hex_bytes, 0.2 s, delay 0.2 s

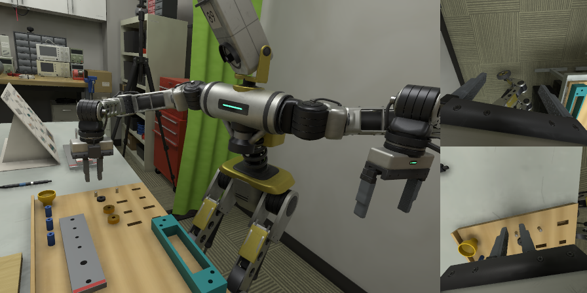R -358 372 739, 0 100 0, 83 0 56, 24. L 353 235 453, 0 100 0, -95 0 -32, 110. Base. Camera 441, 3 30 95, 99 -11 0

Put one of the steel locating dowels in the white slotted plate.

7C37FF82D800800800C8B800800800800800800000800800800
